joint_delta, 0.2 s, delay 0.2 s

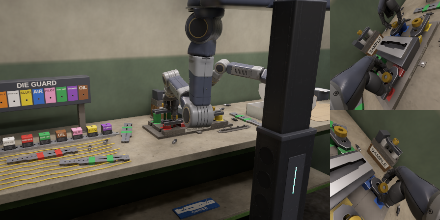R joints 38 38 -70 83 26 -60 15, 560 -118 111, 0 0 -100, 95 32 0, 38, tips 15 21 124, 24 73 126, 6 73 125, -10 40 66, -22 39 59. L joints 35 4 -44 100 16 -68 -21, 457 108 90, 0 0 -100, -87 49 0, 38, tips 15 -20 124, 24 -73 126, 7 -73 125, -10 -40 66, -21 -39 59. Torso joints 742. Base. Camera -778 804 518, 85 -45 -27, -46 -89 1

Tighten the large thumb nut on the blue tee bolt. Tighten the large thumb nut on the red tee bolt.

R504497499504498497500499t500500500i500500500m500500500r500500500l500500500 L498496499502497500501500t500500500i500500500m500500500r500500500l500500500 B500500500
